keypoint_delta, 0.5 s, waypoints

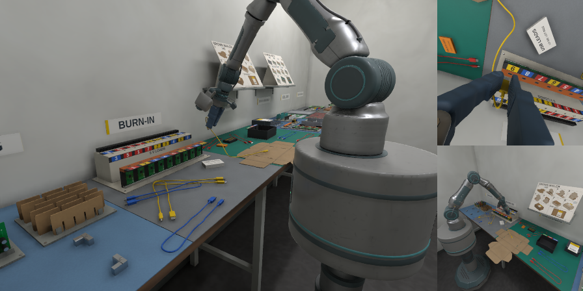R -41 206 1104, -34 92 17, -49 -2 -87, 14. Base. Camera 1177, 0 27 96, 100 0 0

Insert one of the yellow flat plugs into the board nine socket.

R461542511487498485503499508 B500500500
